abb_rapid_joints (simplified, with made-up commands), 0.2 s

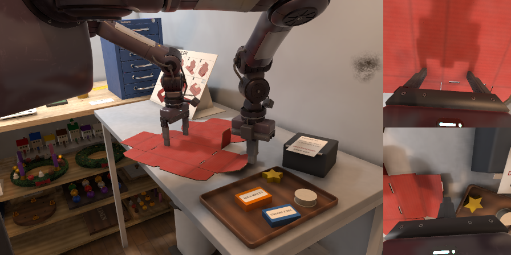R joints 86 38 -118 81 -60 1 134, 511 -250 39, 0 0 -100, 0 -100 0, 0. L joints 82 3 -126 50 -57 16 55, 572 77 15, 0 1 -100, -100 0 0, 100. Torso joints 872. Base. Camera -201 -569 441, 75 56 -36, 58 -81 -5
T_ROB_R: MoveAbsJ [86.1,38.5,-117.8,81.1,-59.8,1.0,133.9], v10, fine, tool0;
T_ROB_R: g_MoveTo 0.0;
T_ROB_L: MoveAbsJ [82.5,3.0,-125.5,50.3,-56.6,15.6,54.5], v10, fine, tool0;
T_ROB_L: g_MoveTo 100.0;
Set_torso [871.8];
Set_base [0.0,0.0,0.0];

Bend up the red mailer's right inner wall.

T_ROB_R: MoveAbsJ [87.8,38.9,-117.3,82.7,-59.2,3.9,134.5], v150, fine, tool0;
T_ROB_R: g_MoveTo 1.3;
T_ROB_L: MoveAbsJ [80.5,1.9,-126.3,47.6,-55.2,15.9,54.0], v60, fine, tool0;
Set_torso [872.8];
Set_base [0.0,0.1,0.0];
